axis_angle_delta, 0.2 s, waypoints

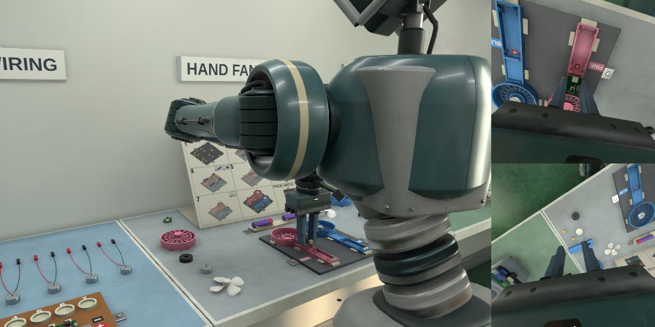R 379 -332 231, 0 0 -100, 0 100 0, 32. L 309 20 40, 0 0 -100, -27 96 0, 24. Base. Camera -486 440 417, 93 -30 -21, -31 -95 1

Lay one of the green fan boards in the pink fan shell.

right position: 0.0 0.0 0.0
left position: 0.0 0.0 -0.8; rotation: -0.35 -0.81 -0.47 0.1; gripper: 2.0
base: 0.0 0.0 0.0
